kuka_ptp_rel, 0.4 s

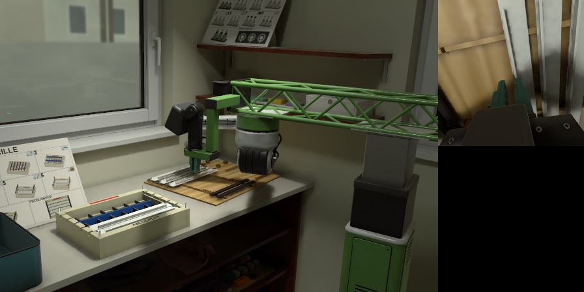R joints 74 97 -95 95 97 -85 -64, 806 -325 73, -1 1 -100, 99 -10 -1, 16. Torso joints 263. Base. Camera -322 1280 678, 51 -82 -25, -84 -54 3

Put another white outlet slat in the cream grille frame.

PTP_REL {A1 -0.83, A2 -0.75, A3 -0.51, A4 -3.78, A5 -0.81, A6 -0.06, A7 -3.14}
